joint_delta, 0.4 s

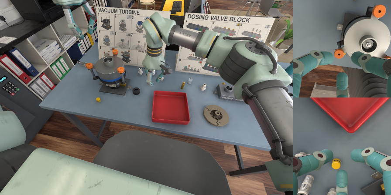R joints 92 -4 -88 68 -126 113 104, 523 98 72, 0 0 -100, -37 93 0, 30, tips 0 -23 147, 20 11 147, -20 11 147. L joints 130 49 -112 80 -114 130 -66, 502 373 279, 0 0 -100, 68 -73 0, 31, tips 0 24 146, 20 -12 147, -20 -12 147. Torso joints 299. Base. Head 14 52. Camera 102 21 487, 59 15 -79, 25 -97 0

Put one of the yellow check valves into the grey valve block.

R502506503518498502511501i500500500m500500500 L507506502514499503507501i500500500m500500500 B554506531
